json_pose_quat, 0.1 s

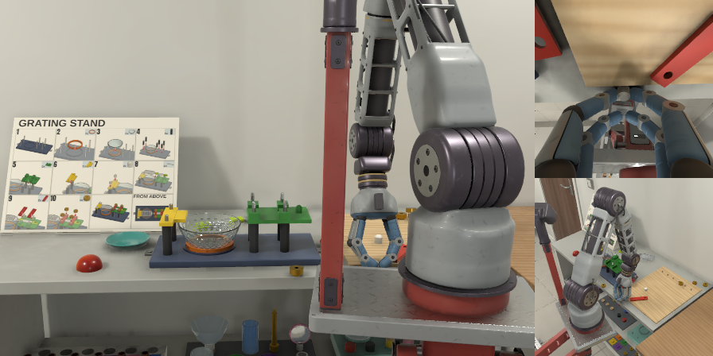R 506 109 862, -37 -8 -93, 20 -98 0, 13, tips 18 -14 146, 18 15 146, -18 9 145, -18 -10 144. Base. Camera -589 170 1281, 96 14 -22, 15 -99 0
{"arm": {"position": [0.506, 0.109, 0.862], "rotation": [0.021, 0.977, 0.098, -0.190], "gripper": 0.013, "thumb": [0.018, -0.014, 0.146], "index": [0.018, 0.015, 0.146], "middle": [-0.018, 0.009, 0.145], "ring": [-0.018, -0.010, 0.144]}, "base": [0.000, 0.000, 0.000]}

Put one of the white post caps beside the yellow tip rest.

{"arm": {"position": [0.506, 0.109, 0.867], "rotation": [0.021, 0.976, 0.098, -0.191], "gripper": 0.000, "thumb": [0.018, 0.011, 0.132], "index": [0.018, -0.019, 0.126], "middle": [-0.018, -0.021, 0.126], "ring": [-0.018, 0.020, 0.125]}}
